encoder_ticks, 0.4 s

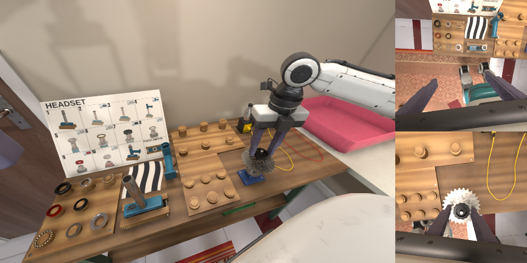R joints 106 87 -91 128 100 -102 67, 317 -371 139, 0 0 -100, -43 -90 0, 53. L joints 152 37 -104 101 -37 105 -114, 304 154 385, 0 0 -100, 0 -100 0, 128. Torso joints 311. Base. Camera 146 -39 478, 68 -35 -64, -46 -89 0
3257,3039,1016,3499,3189,890,2810,53,3782,2464,866,3201,1632,3237,749,128,311,0,0,2048

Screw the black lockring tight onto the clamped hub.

3221,3039,1053,3501,3187,887,2236,53,3782,2463,866,3201,1632,3237,749,128,311,0,0,2048
